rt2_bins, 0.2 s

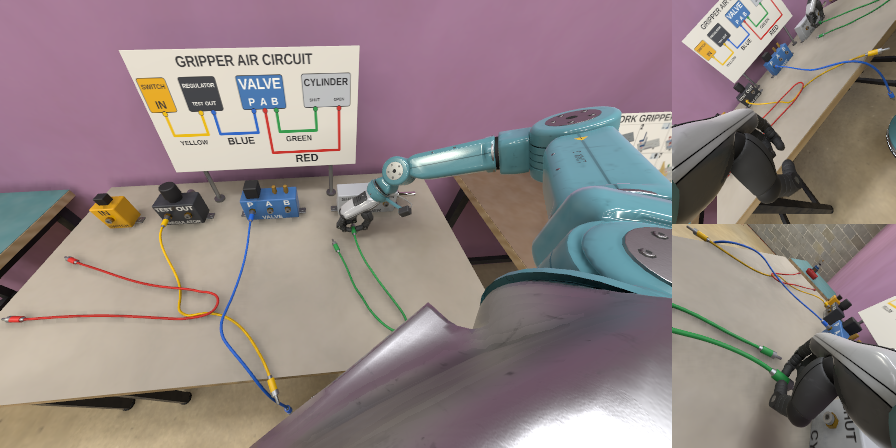R 436 -326 894, 0 0 -100, 51 86 0, 1, tips 18 35 106, 19 57 108, 6 45 63. L 329 371 979, 0 0 -100, -73 68 0, 9, tips 18 -30 106, 18 -65 107, 7 -43 74. Base. Head -35 49. Camera 116 -44 1408, 54 -37 -75, -57 -82 0

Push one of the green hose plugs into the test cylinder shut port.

0 143 120 128 130 132 127 255 127 128 128 128 128 128 128 128 128 128 128 128 128 128 128 229 128 128 128 128 128 128 128 128 128 128 128 128 128 128
